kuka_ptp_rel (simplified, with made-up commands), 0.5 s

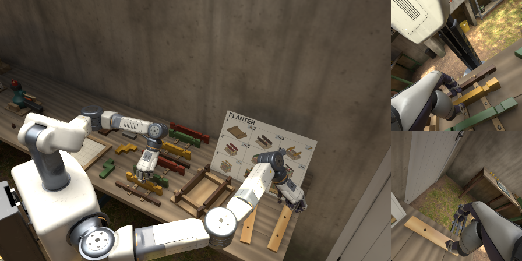R joints 89 27 -82 46 47 -90 84, 747 -363 996, 0 1 -100, 41 -91 0, 54, tips 15 12 124, 24 81 125, 6 81 125, -10 40 66, -22 39 59. L joints 72 43 -77 103 114 -96 -92, 406 147 917, 0 0 -100, 89 45 0, 24, tips 15 -27 124, 24 -66 126, 7 -66 125, -10 -40 66, -21 -39 59. Torso joints 673. Base. Camera -14 -735 1994, 47 60 -64, 80 -60 2

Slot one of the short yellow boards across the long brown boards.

R: PTP_REL {A1 0.03, A2 0.04, A3 0.00, A4 0.16, A5 -0.01, A6 -0.10, A7 0.07}
R: GRIP(54.0)
L: PTP_REL {A1 -0.63, A2 0.54, A3 -0.18, A4 0.53, A5 -0.58, A6 -0.28, A7 -1.51}
L: GRIP(23.6)
